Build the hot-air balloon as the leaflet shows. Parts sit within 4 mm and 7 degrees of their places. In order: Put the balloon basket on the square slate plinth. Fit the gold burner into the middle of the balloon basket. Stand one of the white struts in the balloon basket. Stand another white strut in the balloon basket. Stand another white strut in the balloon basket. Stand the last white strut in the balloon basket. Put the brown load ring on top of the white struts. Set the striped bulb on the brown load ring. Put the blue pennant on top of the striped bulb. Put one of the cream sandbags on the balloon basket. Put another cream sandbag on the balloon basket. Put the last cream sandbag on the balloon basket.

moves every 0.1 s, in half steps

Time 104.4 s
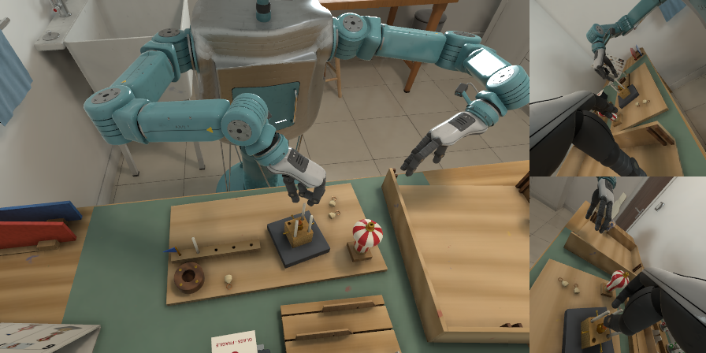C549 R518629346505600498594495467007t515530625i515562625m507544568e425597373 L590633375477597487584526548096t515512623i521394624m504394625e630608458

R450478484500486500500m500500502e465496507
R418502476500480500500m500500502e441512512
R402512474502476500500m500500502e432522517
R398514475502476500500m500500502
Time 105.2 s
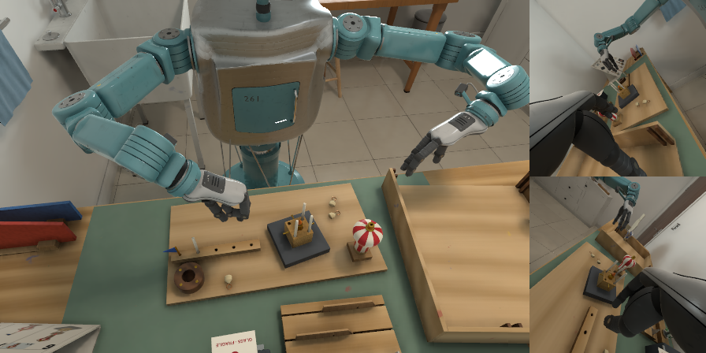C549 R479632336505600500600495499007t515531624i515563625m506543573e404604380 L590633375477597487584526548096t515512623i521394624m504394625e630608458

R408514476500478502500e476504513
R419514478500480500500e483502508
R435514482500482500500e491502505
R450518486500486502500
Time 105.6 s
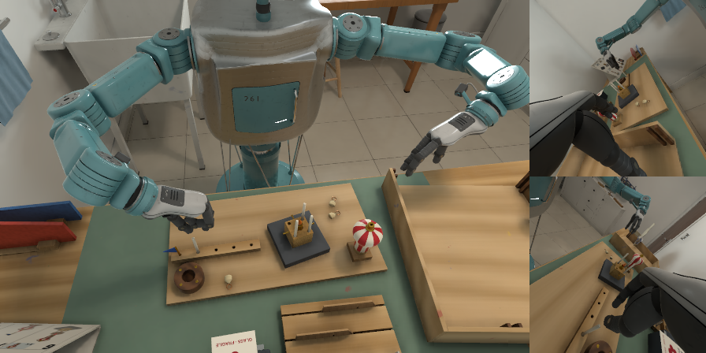C549 R463635332506600501599494513007t515531624i515563625m506543574e399605382 L590633375477597487584526548096t515512623i521394624m504394625e630608458

R471518492500492502500
R488516498500496502500
R498510498
R502502500498498500500
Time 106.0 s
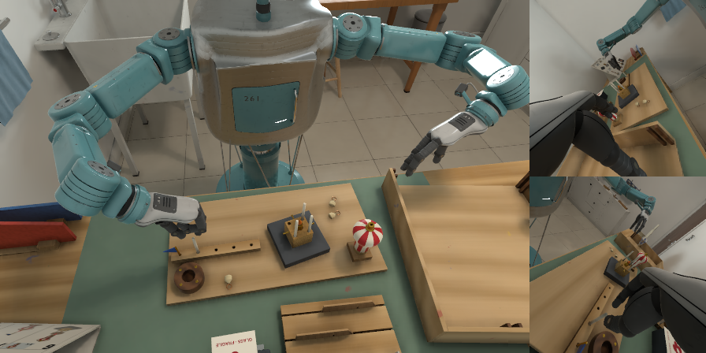C549 R460638331505600501599495516007t515531624i515563625m506543574e399606382 L590633375477597487584526548096t515512623i521394624m504394625e630608458

R502500500
R500500500500500500500
R500502500
R502512500
R502522500
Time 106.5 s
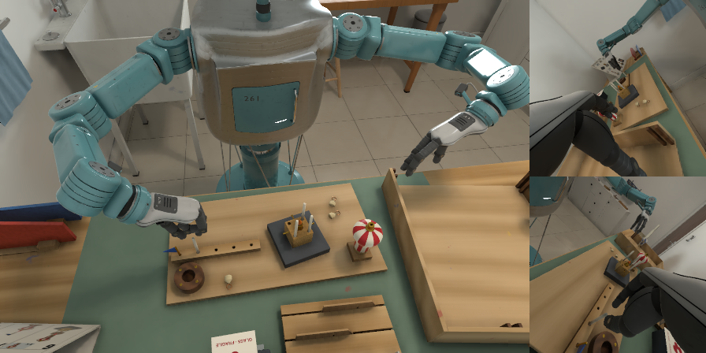C549 R460639331505600501598495516007t515531624i515563625m506543574e399607382 L590633375477597487584526548096t515512623i521394624m504394625e630608458

R500530500
R500530500
R500524500
R500518500
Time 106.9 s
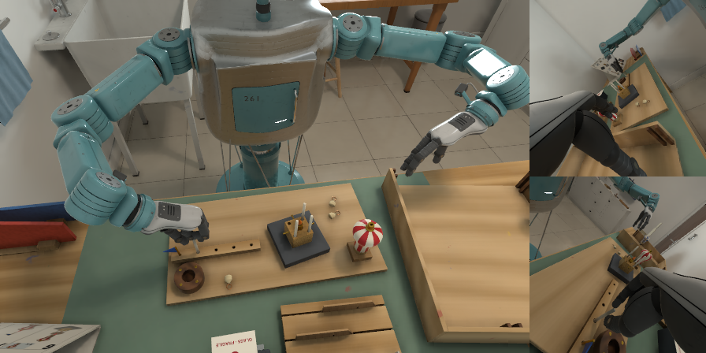C549 R461645331505600501599495516007t515531624i515563625m506543574e399609383 L590633375477597487584526548096t515512623i521394624m504394625e630608458

R500510500
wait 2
R500500500t500502500i500499500
Rt500504500i500497500
hold
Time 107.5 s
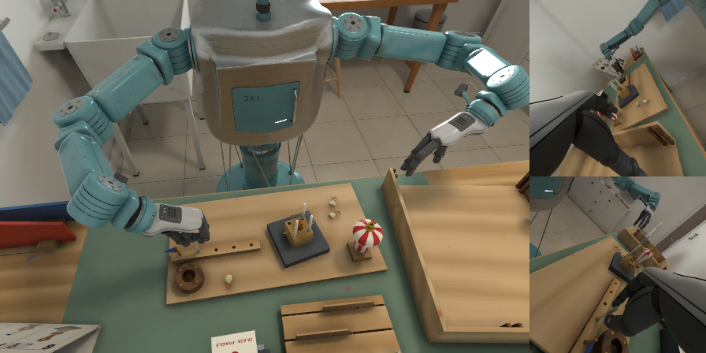C549 R461646331505600501598495516005t515532624i515562625m506543574e399610383 L590633375477597487584526548096t515512623i521394624m504394625e630608458

Rt500504500i500497500
Rt500503500i500497500
Rt500503500i500496500
Rt500503500
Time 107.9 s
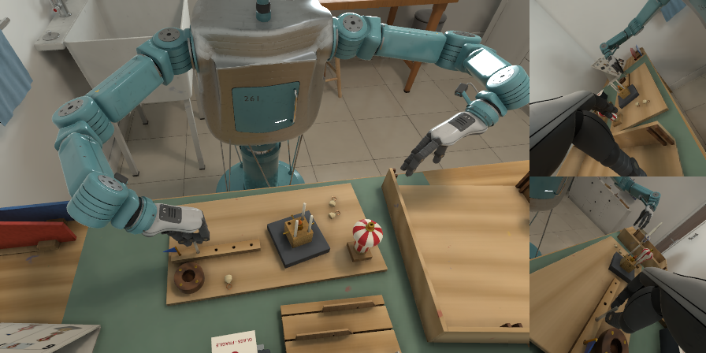C549 R461646331505600501598495516000t515536624i516558625m506543574e399610383 L590633375477597487584526548096t515512623i521394624m504394625e630608458

Rt500504500i500496500
Rt500504500i500496500
Rt500502499i500498499
Rt501505498i501494498m501500497
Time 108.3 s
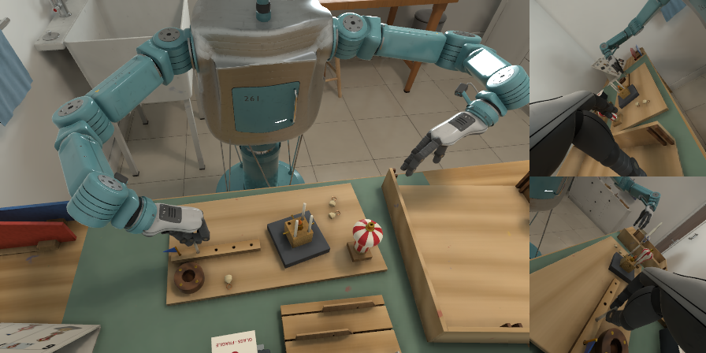C549 R461646331505600501598495516000t515538625i516556626m506543574e399610383 L590633375477597487584526548096t515512623i521394624m504394625e630608458

hold
R500498500t501507498i501494498m500500497
R500482500i501494498m500500497
R504464501500502500500t500506498m500500497
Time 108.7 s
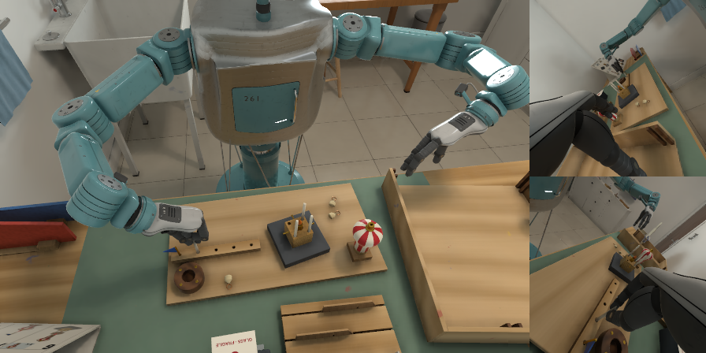C549 R461645331505600501598495516000t515539624i516555625m506543570e399610383 L590633375477597487584526548096t515512623i521394624m504394625e630608458

R519456504500508500500m500500497
R539456509500514500500
R567464516500522500500m500500497e505476495
R588474523500526500500
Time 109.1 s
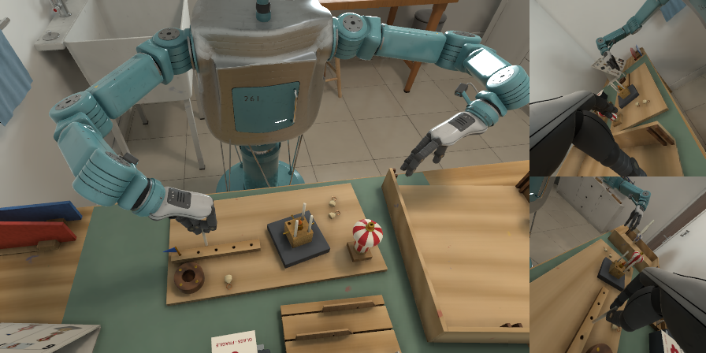C549 R469636333505600500600495507000t515539624i516555625m506544567e400605382 L590633375477597487584526548096t515512623i521394624m504394625e630608458

R598480526500528500500
R602480525500528500500m500501498
R602480523500528498500
R598478524500526498500
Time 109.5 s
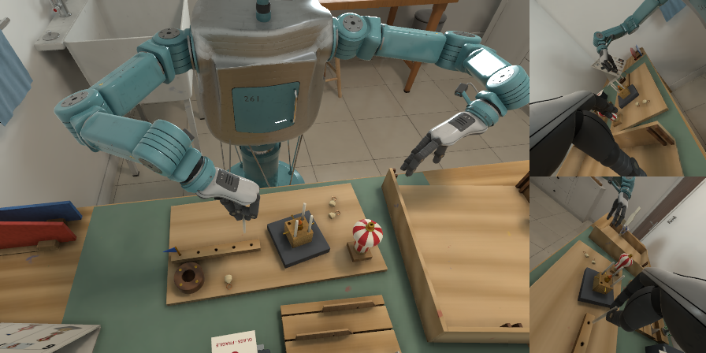C549 R490631338505600499599495486000t515539624i516555625m506545565e407602378 L590633375477597487584526548096t515512623i521394624m504394625e630608458

R590482523500524500500e546472484
R581484520500524500500e547470486
R569490517500520498500e541480489
R552498513500514498500e533488492
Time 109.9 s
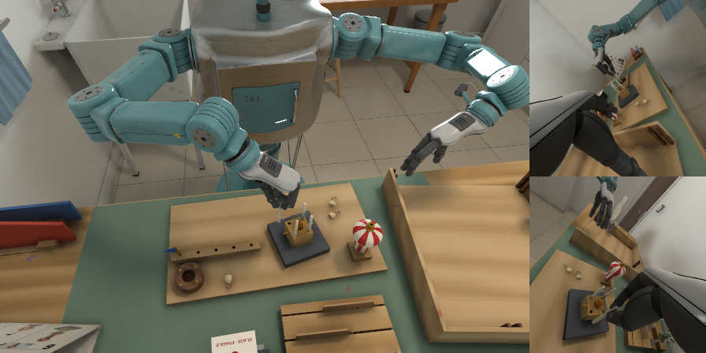C549 R508628343504600498595495470000t515539624i516555625m506545564e417597375 L590633375477597487584526548096t515512623i521394624m504394625e630608458

R529506506500510498500
R510512503500506500500
R502510502
hold
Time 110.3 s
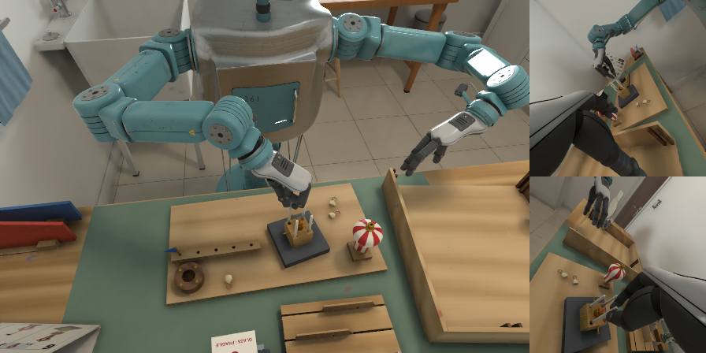C549 R512630344504600498594495465000t515539624i516555625m506545564e420596375 L590633375477597487584526548096t515512623i521394624m504394625e630608458

hold
hold
R498502498500500498500
R498506498499500496500
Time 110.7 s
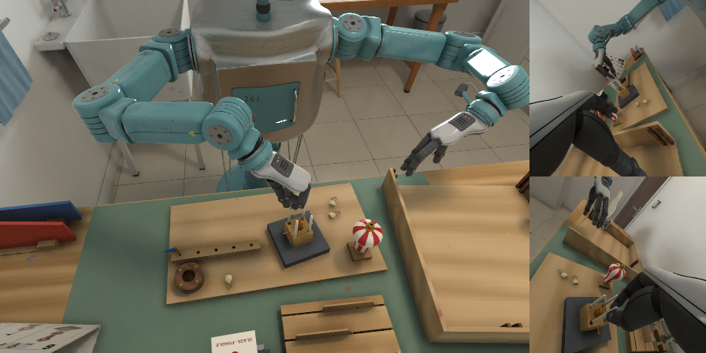C549 R512630343505600498594494465000t515539624i516555625m506545564e419597375 L590633375477597487584526548096t515512623i521394624m504394625e630608458

R498508500499500494500
R498510500
R498510500
R500510500
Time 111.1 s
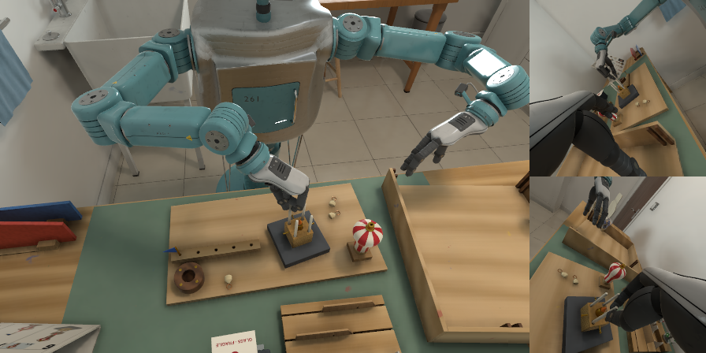C549 R511632344508600498593492465000t515539624i516555625m506545564e418599375 L590633375477597487584526548096t515512623i521394624m504394625e630608458

R500510500
R500510500
R500512500
R500512500
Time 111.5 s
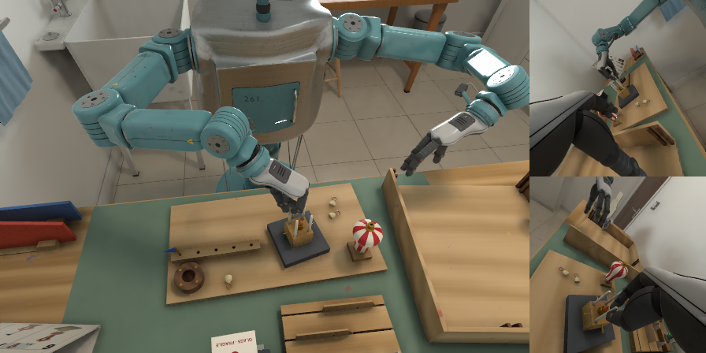C549 R511635344508600498593492465000t515539624i516555625m506545564e418600375 L590633375477597487584526548096t515512623i521394624m504394625e630608458

R500510500
R500508500
R500508500
hold
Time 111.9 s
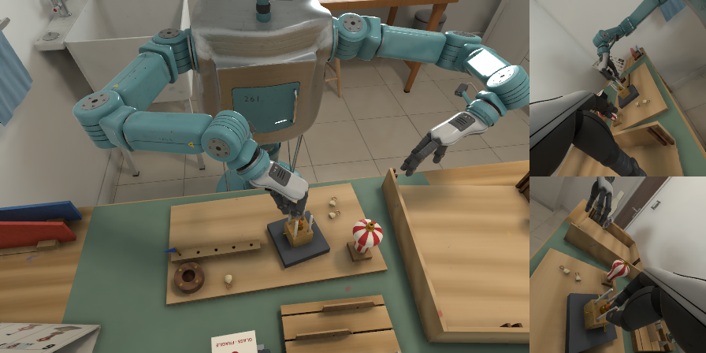C549 R511636344508600498593492465000t515539624i516555625m506545564e417601375 L590633375477597487584526548096t515512623i521394624m504394625e630608458

Rt502506499
hold
hold
Rt500503499i500497499
